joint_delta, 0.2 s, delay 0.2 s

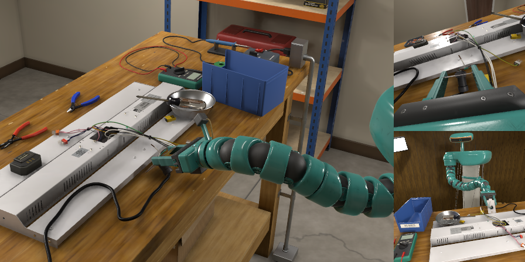R joints -40 20 -24 13 -62 -20 -145, 517 534 65, 74 56 -38, 61 -80 0, 54. Torso joints 572. Camera -632 849 808, 82 -29 -49, -31 -95 3

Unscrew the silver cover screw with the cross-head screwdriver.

R522518493489535496499495
